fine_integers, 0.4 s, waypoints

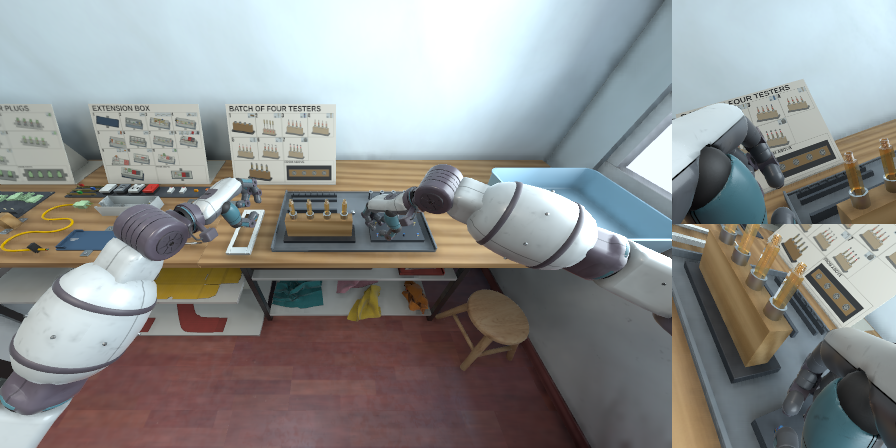R 708 -131 33, 1 1 -100, 77 64 1, 4, tips 24 40 133, 27 76 135, 8 55 93. L 703 218 134, 45 -40 -80, -85 7 -51, 10, tips 24 -36 133, 26 -80 135, 9 -54 92. Base. Head 0 45. Camera 231 0 545, 71 0 -71, 0 -100 0
70783,-13072,3295,13288,28416,211,449,2404,4038,13302,2675,7604,13510,842,5451,9266,70288,21823,13398,-18475,22237,-9493,1045,2381,-3626,13317,2646,-8001,13515,873,-5419,9243,0,0,0,2,7856

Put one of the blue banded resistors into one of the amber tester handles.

70687,-13114,2702,13289,28414,204,415,2401,4191,13301,2671,7618,13518,842,5451,9275,70293,21826,13396,-18475,22236,-9493,1043,2388,-3583,13320,2647,-8005,13511,801,-5400,9198,10,5,-4,-2,7856
